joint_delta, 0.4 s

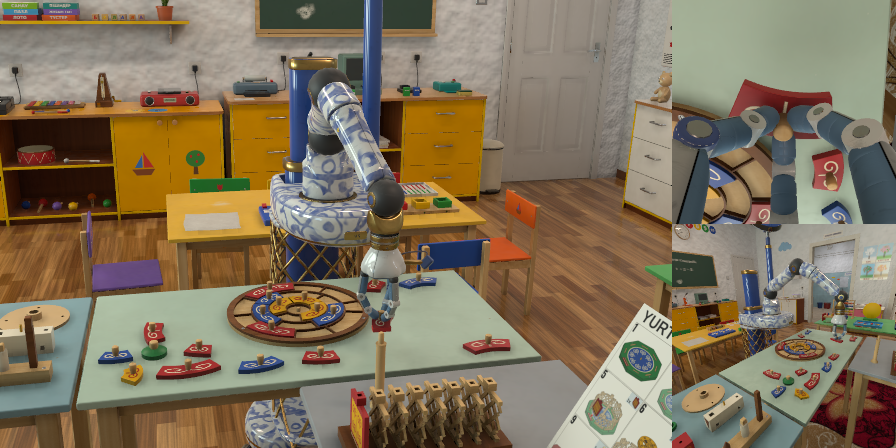R joints 15 57 24 79 -26 51 58, 595 -2 825, 0 0 -100, 74 -67 0, 8, tips 0 -13 146, 10 6 146, -11 6 146. Torso joints 532. Base. Camera 1965 -417 1480, -93 21 -31, 22 98 1

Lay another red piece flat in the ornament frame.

R634494606575382495064492t500512494i485492490m515491491 B500500500
